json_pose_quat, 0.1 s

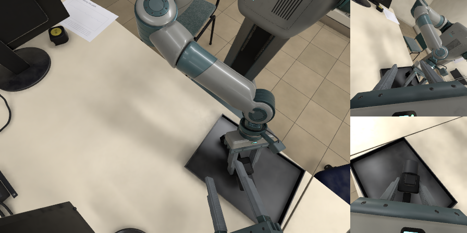R 557 280 44, 32 43 -84, 80 -60 0, 60. L 652 214 205, -60 -66 -45, -71 19 68, 80. Camera 751 115 633, -28 -20 -94, -67 74 4
{"right": {"position": [0.557, 0.280, 0.044], "rotation": [0.125, -0.858, -0.431, -0.249], "gripper": 0.060}, "left": {"position": [0.652, 0.214, 0.205], "rotation": [0.527, 0.638, -0.562, -0.010], "gripper": 0.080}}

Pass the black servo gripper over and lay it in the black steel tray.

{"right": {"position": [0.557, 0.279, 0.042], "rotation": [0.128, -0.859, -0.430, -0.246], "gripper": 0.086}}
